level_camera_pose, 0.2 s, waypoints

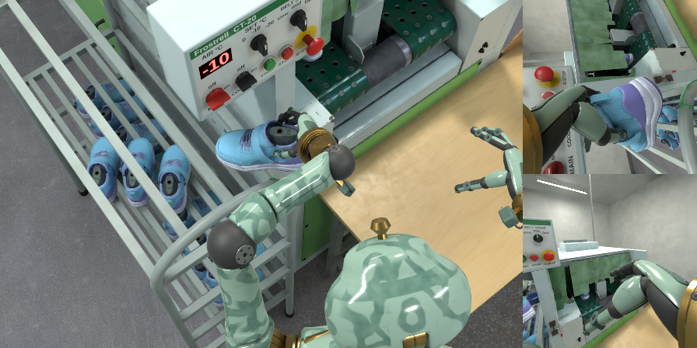R 304 974 506, -69 58 44, 34 -28 90, 81, tips 13 -10 103, 18 89 104, 3 90 105. L -3 1060 596, -66 74 14, -20 1 -98, 45, tips 14 -15 104, 17 -73 105, 3 -72 105. Camera 1623, -3 89 45, 100 4 0
R576744376431558544534472590081t500500500i500500500m500500500 L499765399434574514480501402045t500500500i500500500m500500500

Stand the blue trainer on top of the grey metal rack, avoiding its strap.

L478774404432573495508501400030t502466488i500524497m500514497
